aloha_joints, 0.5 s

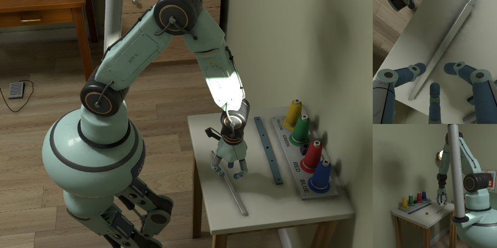R joints 2 21 128 1 21 -33, 353 -15 59, 1 0 -100, 86 51 0, 34, tips 0 -25 147, 22 13 147, -22 12 147. Torso joints 251. Base. Camera 406 -953 1198, -14 69 -71, 98 20 0
[0.039, 0.372, 2.242, 0.013, 0.365, -0.583, 0.24, 0.000, -0.025, 0.147, 0.022, 0.013, 0.147, -0.022, 0.012, 0.147, 0.251, 0.000, 0.000, 0.000]

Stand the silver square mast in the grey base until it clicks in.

[0.032, 0.472, 2.231, 0.012, 0.275, -0.576, 0.24, 0.000, -0.025, 0.147, 0.022, 0.012, 0.147, -0.022, 0.013, 0.147, 0.251, 0.000, 0.000, 0.000]
